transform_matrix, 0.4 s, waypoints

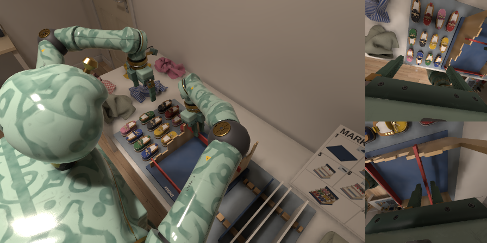R 510 53 164, 1 -22 -97, 100 0 1, 23. L 427 289 279, 0 0 -100, 0 -100 0, 110. Base. Camera 145 -281 799, 42 50 -76, 75 -66 -2
right matrix: 0.000 1.000 0.009 0.510 0.975 0.002 -0.223 0.053 -0.223 0.009 -0.975 0.164; gripper: 0.023
left matrix: 1.000 0.001 0.003 0.427 0.001 -1.000 0.003 0.289 0.003 -0.003 -1.000 0.279; gripper: 0.110
base: 0.000 0.000 0.000

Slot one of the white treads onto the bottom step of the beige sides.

right matrix: 0.281 0.959 -0.017 0.508 0.941 -0.279 -0.189 -0.023 -0.186 0.037 -0.982 0.193
left matrix: 1.000 0.001 0.004 0.427 0.001 -1.000 0.003 0.289 0.004 -0.003 -1.000 0.279
